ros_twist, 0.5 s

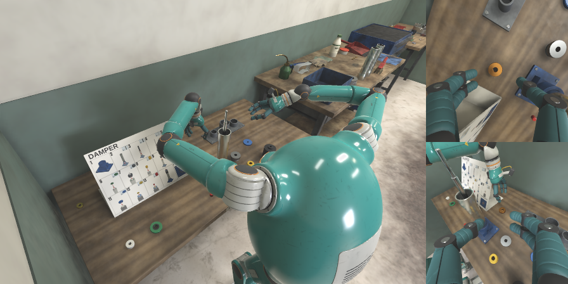R 453 -110 316, 39 76 -53, 87 -50 -7, 44, tips 0 -31 146, 12 30 147, -12 30 147. L 598 115 154, 9 -14 -99, -77 -64 2, 67, tips 0 43 145, 12 -42 146, -12 -42 146. Base. Camera -243 507 921, 65 -38 -66, -47 -88 5

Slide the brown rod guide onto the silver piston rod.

right_twist: {linear: {x: 0.050, y: -0.139, z: -0.095}, angular: {x: -0.52, y: 0.29, z: -0.36}}
right_gripper: {position: 0.045}
right_thumb: {thumb_x: 0.000, thumb_y: 0.000, thumb_z: 0.000}
right_index: {index_x: 0.000, index_y: 0.000, index_z: 0.000}
right_middle: {middle_x: 0.000, middle_y: 0.000, middle_z: 0.000}
left_twist: {linear: {x: 0.003, y: -0.001, z: -0.178}, angular: {x: 0.24, y: 0.16, z: 0.08}}
left_gripper: {position: 0.068}
left_thumb: {thumb_x: 0.000, thumb_y: 0.000, thumb_z: 0.000}
left_index: {index_x: 0.000, index_y: 0.000, index_z: 0.000}
left_middle: {middle_x: 0.000, middle_y: 0.000, middle_z: 0.000}
cmd_vel: {linear: {x: 0.000, y: 0.000}, angular: {z: 0.000}}
